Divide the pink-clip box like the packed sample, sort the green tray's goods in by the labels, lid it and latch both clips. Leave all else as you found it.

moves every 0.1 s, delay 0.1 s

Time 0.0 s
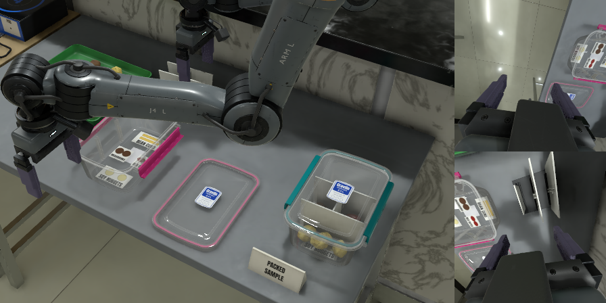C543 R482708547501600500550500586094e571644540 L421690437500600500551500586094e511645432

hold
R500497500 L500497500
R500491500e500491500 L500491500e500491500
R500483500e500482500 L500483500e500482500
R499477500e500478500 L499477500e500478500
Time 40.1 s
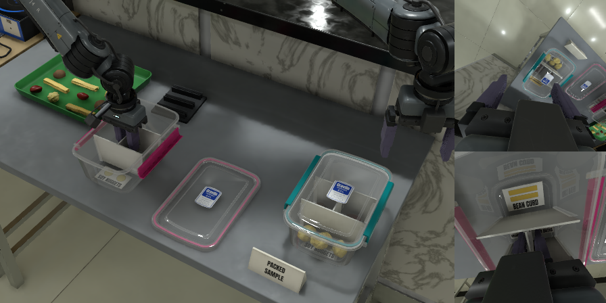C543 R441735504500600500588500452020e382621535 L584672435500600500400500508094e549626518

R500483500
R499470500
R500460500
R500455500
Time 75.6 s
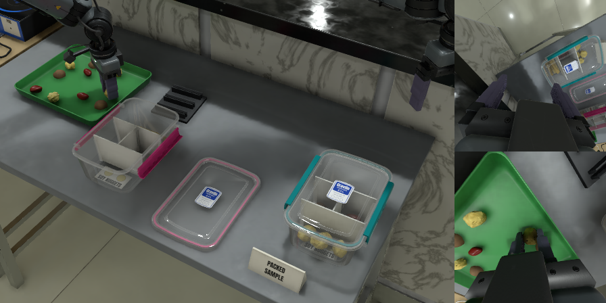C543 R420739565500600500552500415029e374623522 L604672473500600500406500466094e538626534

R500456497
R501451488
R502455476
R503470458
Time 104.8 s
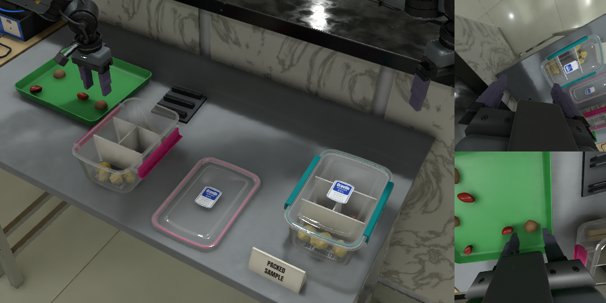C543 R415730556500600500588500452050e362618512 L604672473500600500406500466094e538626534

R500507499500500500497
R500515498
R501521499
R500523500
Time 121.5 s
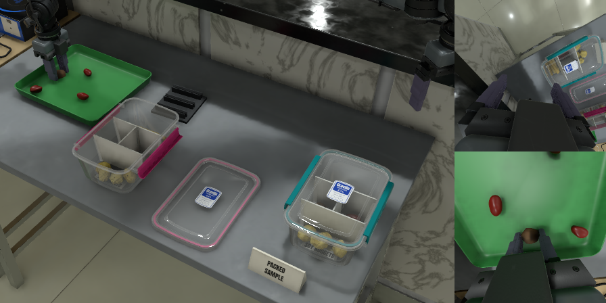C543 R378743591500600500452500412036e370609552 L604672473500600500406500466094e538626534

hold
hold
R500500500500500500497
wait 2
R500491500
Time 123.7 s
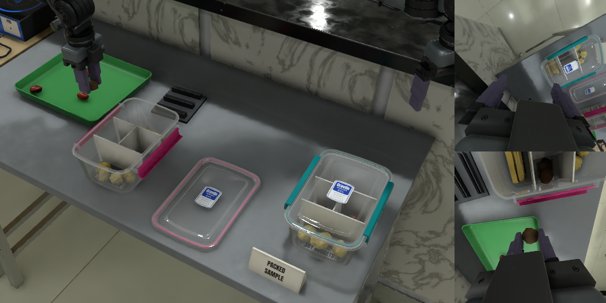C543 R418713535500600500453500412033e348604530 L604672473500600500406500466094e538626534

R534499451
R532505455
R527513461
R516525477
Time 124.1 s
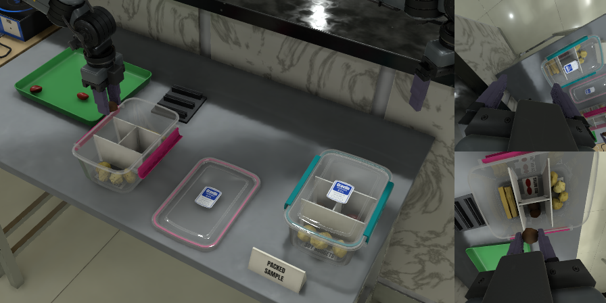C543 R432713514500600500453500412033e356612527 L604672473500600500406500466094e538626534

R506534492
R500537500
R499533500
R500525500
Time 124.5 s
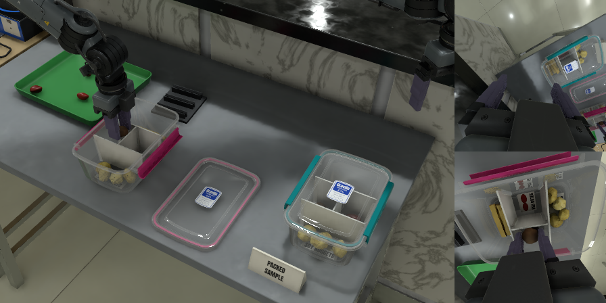C543 R437727508500600501453500412033e367618528 L604672473500600500406500466094e538626534

R500517500499500500505
R500508500
R500502500500500500500
hold
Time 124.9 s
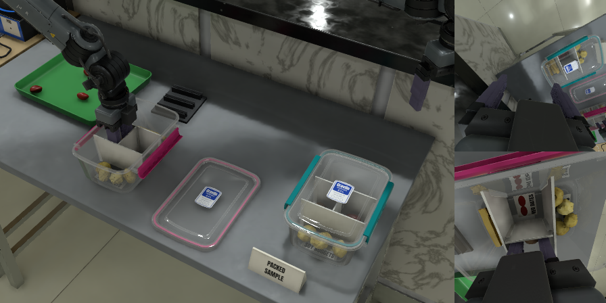C543 R437735508500600500453500412033e371621527 L604672473500600500406500466094e538626534

hold
hold
hold
hold
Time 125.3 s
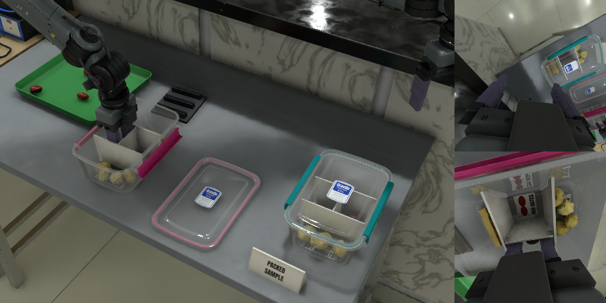C543 R437735508500600500453500412038e371621527 L604672473500600500406500466094e538626534

R500492501
R500483501
R500471500
R499462501
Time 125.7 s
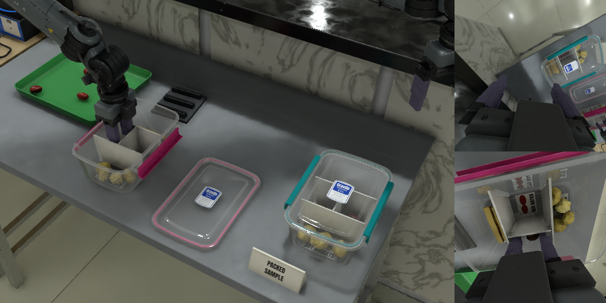C543 R437729508500600500453500412038e369620527 L604672473500600500406500466094e538626534

R493462510500499500500
R486468523500498500500
R477483536500496500500
R472497545500495500500
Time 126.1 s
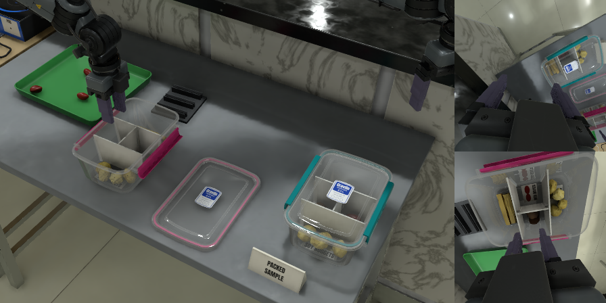C543 R433714514500600500455500411038e358614527 L604672473500600500406500466094e538626534

R469503548500495500500
R469504549500494500500
R469506548500494500500
R470508548500495500500
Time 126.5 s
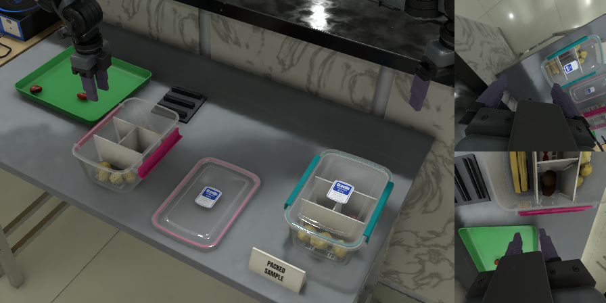C543 R419716535500600500463500407038e350607528 L604672473500600500406500466094e538626534

R470510548500495500500
R471511547500495500500
R474517541500495500500
R479522534500496500500
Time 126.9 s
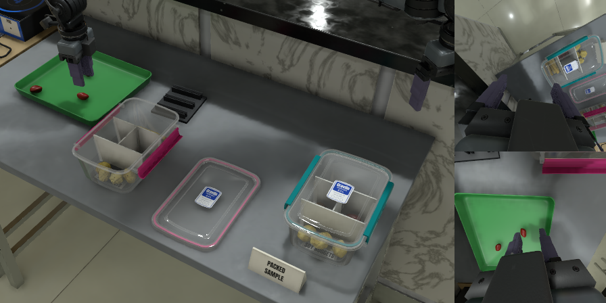C543 R406720556500600500470500405038e348603533 L604672473500600500406500466094e538626534

R489521520
R495517508501499501500
R499510501
R500503500500500500500
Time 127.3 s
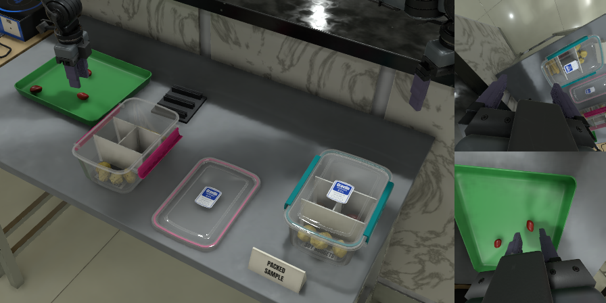C543 R401729563500600500473500404038e352605537 L604672473500600500406500466094e538626534

R500500500
hold
hold
hold
R501507500500502500497
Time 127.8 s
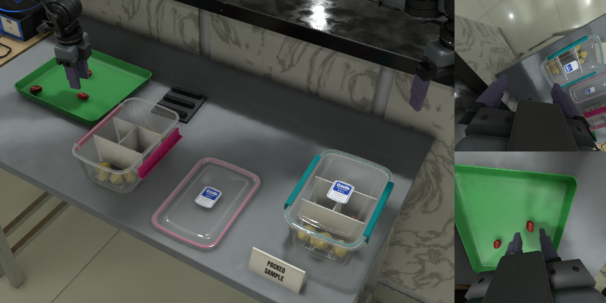C543 R401729563500600500473500404038e353606537 L604672473500600500406500466094e538626534

R501515499500504500500
R501521499500503500500
R501523500501502500497
R500521501
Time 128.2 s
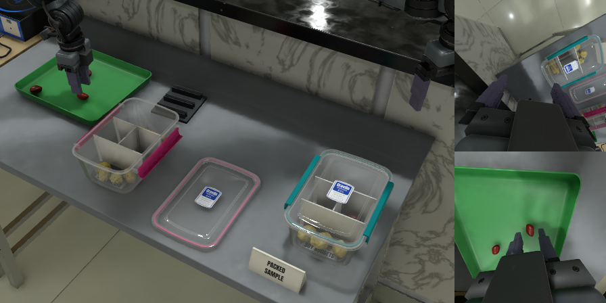C543 R401735563500600500469500405035e356608538 L604672473500600500406500466094e538626534

R500517500500500500497
R500509500
R500502500500500500497
hold
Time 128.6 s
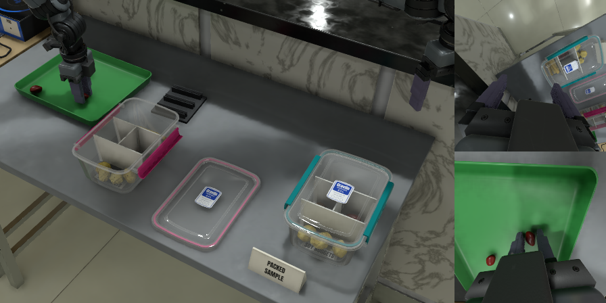C543 R402742563500600500468500405029e362611539 L604672473500600500406500466094e538626534

R500500500500500500497
hold
R500500500500500500497
hold
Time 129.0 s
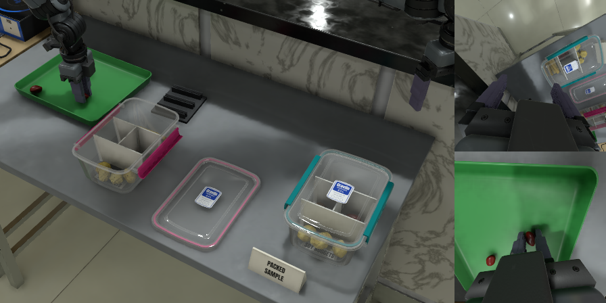C543 R402742563500600500468500405023e362611539 L604672473500600500406500466094e538626534

R500500500500500500497
hold
hold
hold
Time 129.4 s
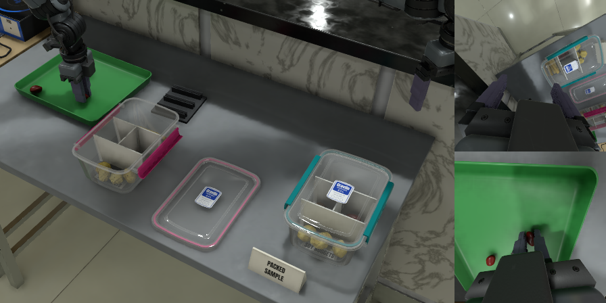C543 R402742563500600500468500405019e362611539 L604672473500600500406500466094e538626534

R500492500
R500482500e486493495
R499469500
R501458497500499500500
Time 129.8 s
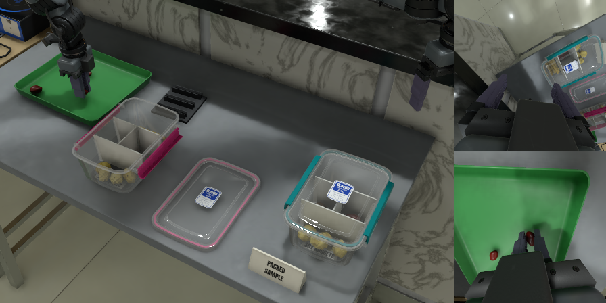C543 R402737563500600500468500405018e359610538 L604672473500600500406500466094e538626534

R508456488500493500500
R516460477500486500500
R525472464499479500500
R530484457499474500500
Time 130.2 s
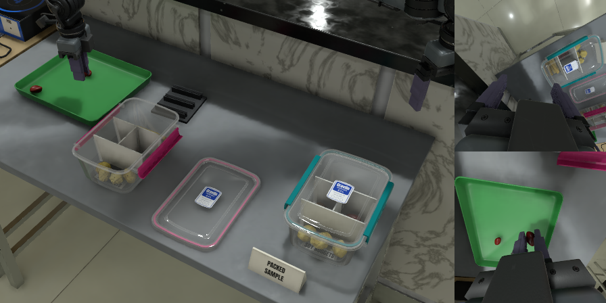C543 R406718556500600501483501402018e348603533 L604672473500600500406500466094e538626534

R533490452500472500500
R533492452500472500500
R532493452500472500500
R533494453500472499500
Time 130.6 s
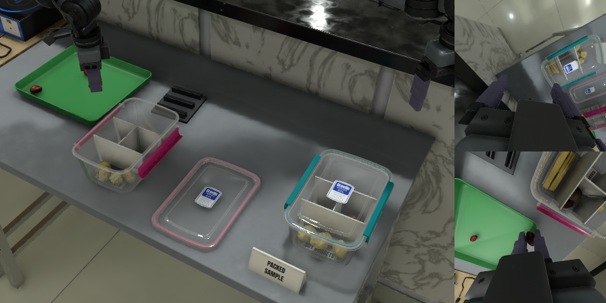C543 R421714536500600500525500403018e349608521 L604672473500600500406500466094e538626534

R533495452500472499500
R533496453500472500500
R533497453500472500500
R533499454500472500500
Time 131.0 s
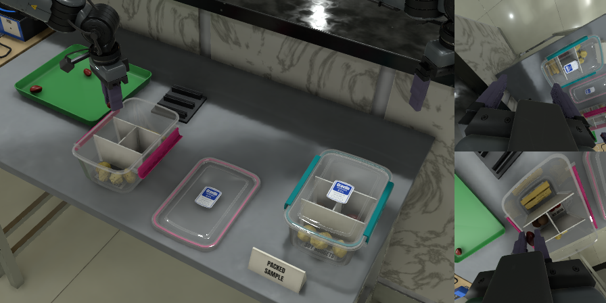C543 R435712515500600500563500422018e355614510 L604672473500600500406500466094e538626534

R530505457500474500500
R526512463500477499500
R515524478500486500500
R506534492500495500500
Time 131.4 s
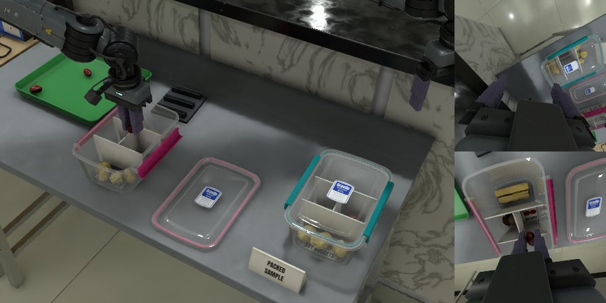C543 R448716497500600500587500450018e366620507 L604672473500600500406500466094e538626534

R501538499
R500538500
R500535500
R500531501500500500504
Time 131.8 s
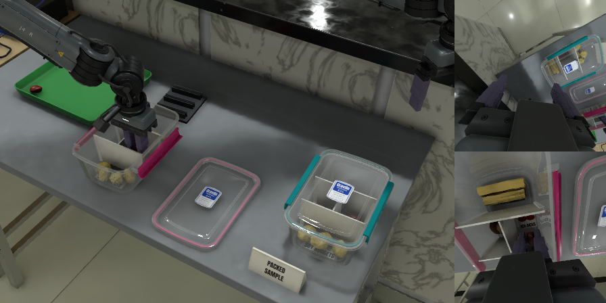C543 R448732496500600500588500452018e374624503 L604672473500600500406500466094e538626534

R500523500
R500515500500500500507
R499508500
hold
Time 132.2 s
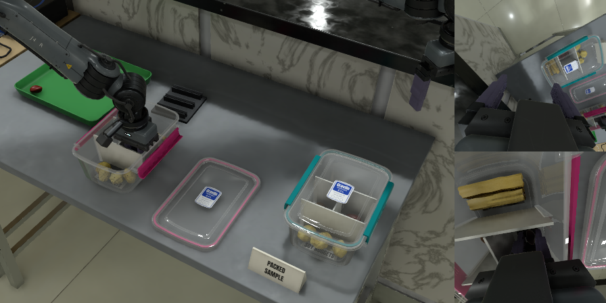C543 R448741496500600500588501452025e381626502 L604672473500600500406500466094e538626534

hold
hold
hold
R500491500
R500480500
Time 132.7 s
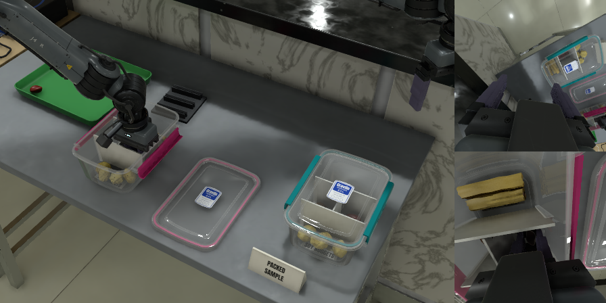C543 R448741496500600500588500452025e381626502 L604672473500600500406500466094e538626534

R500467500e479494505
R499457500e475492507
R498452503500501500500e475490509
R496454508500505500503
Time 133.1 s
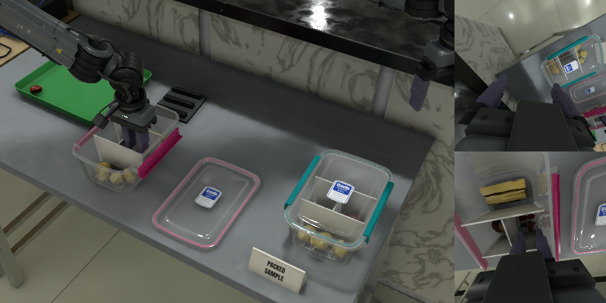C543 R448725497500600500588500452025e373624504 L604672473500600500406500466094e538626534

R487470526500515500500
R478487544500526500506
R472497554500531500500
R472500555500532500508
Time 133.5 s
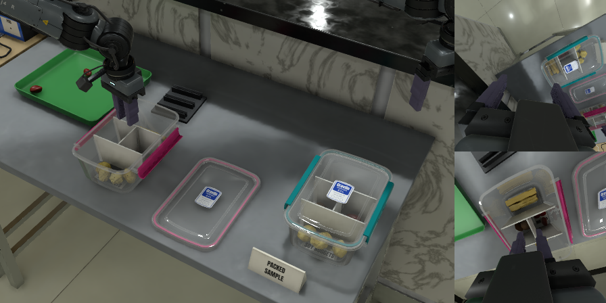C543 R441714510500600500571500429031e362618508 L604672473500600500406500466094e538626534

R472502555500532500500
R472503555500533500500
R472503554500533500500
R473504554500532500500
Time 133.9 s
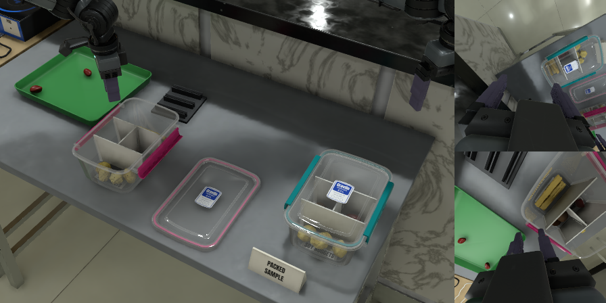C543 R429715534500600500528500404033e356614515 L604672473500600500406500466094e538626534

R472505554500532500500
R472505554500532500503
R472506553500532500500
R473507553501532500500
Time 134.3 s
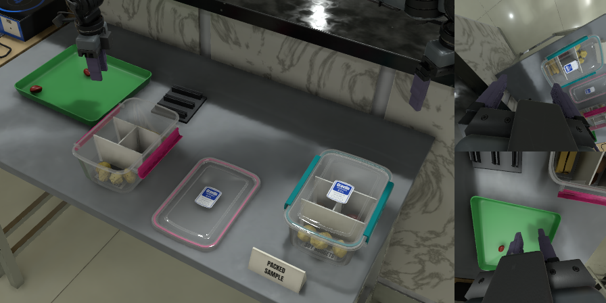C543 R416717558501600500479500402033e353609531 L604672473500600500406500466094e538626534

R473507554501532500500
R473508554500531500500
R475513550500529500500
R479518542501526500500
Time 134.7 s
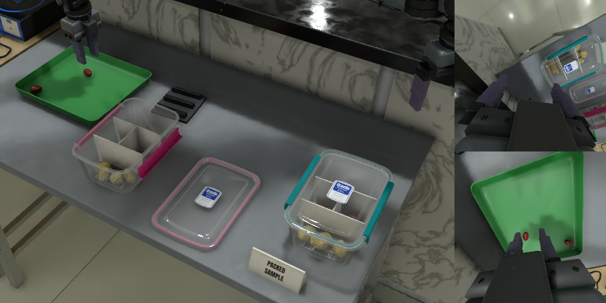C543 R404721582501600500437500423036e355602548 L604672473500600500406500466094e538626534

R487520525501516500500
R495518510500506501500
R499511501500502501500
R500504500
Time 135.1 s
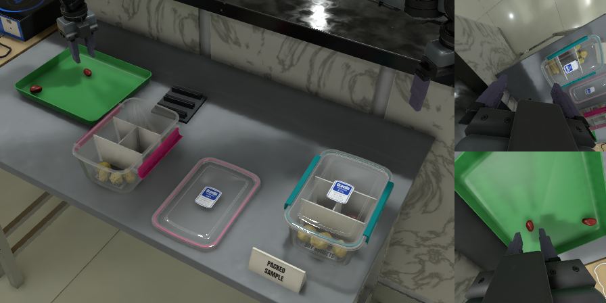C543 R399729591500600500422500437036e364602556 L604672473500600500406500466094e538626534

hold
hold
hold
hold
R501507500500497500497
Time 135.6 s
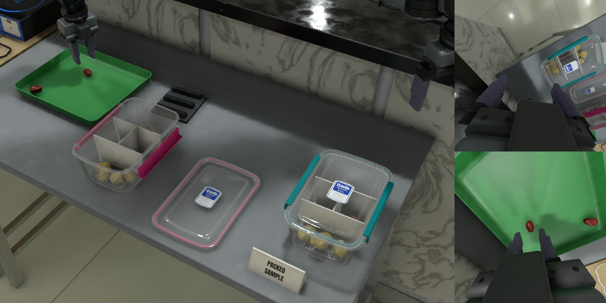C543 R399729591500600500422500438036e364603556 L604672473500600500406500466094e538626534

R501515500500494500500
R502521499500495500500
R501523500500497500500
R500521500500498500497
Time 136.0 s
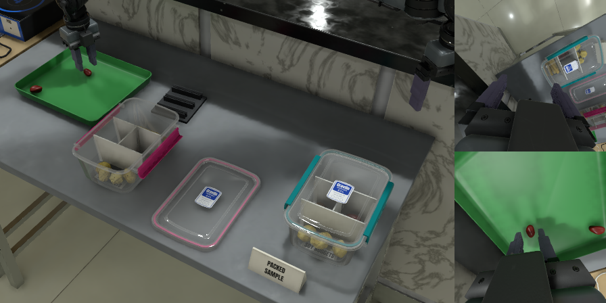C543 R399736591500600500426500433033e369606556 L604672473500600500406500466094e538626534

R500516500
R499509500500500500497
R500503500
R500500501501500500497
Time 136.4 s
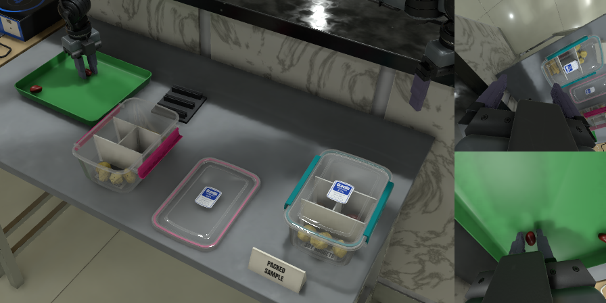C543 R399742591500600499427500432027e377610555 L604672473500600500406500466094e538626534

hold
R499500500500500500497
hold
R500500500500500500497
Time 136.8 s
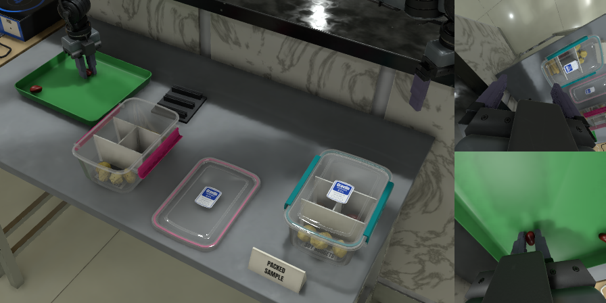C543 R399742591500600500427500432021e377610555 L604672473500600500406500466094e538626534

hold
R500500500500500500497
hold
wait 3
R500492500
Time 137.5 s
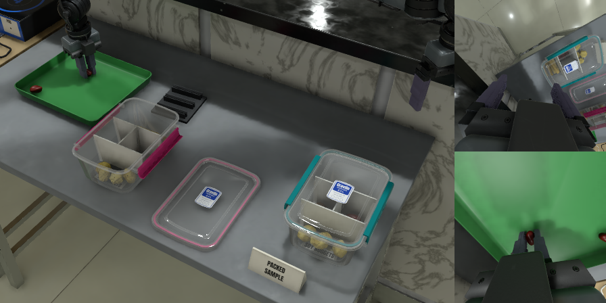C543 R399742591501600500427500432018e377610555 L604672473500600500406500466094e538626534

R500482500
R500468498500499500500e467485497
R503458493500497500500
R511459481499489500500
